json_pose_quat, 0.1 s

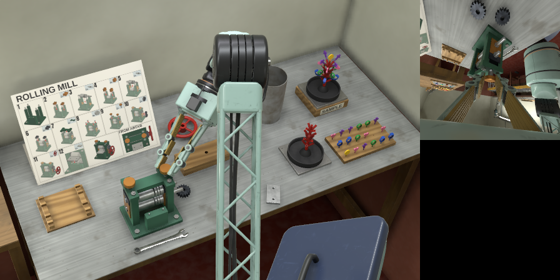R -89 -601 193, 73 38 -57, -47 88 0, 32. Base. Camera 411 469 1611, -34 -58 -74, -88 47 4
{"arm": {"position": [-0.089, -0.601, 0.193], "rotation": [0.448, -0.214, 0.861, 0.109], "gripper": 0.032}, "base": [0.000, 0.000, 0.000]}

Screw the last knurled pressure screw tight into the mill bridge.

{"arm": {"position": [-0.089, -0.601, 0.194], "rotation": [0.446, -0.214, 0.862, 0.109], "gripper": 0.046}}
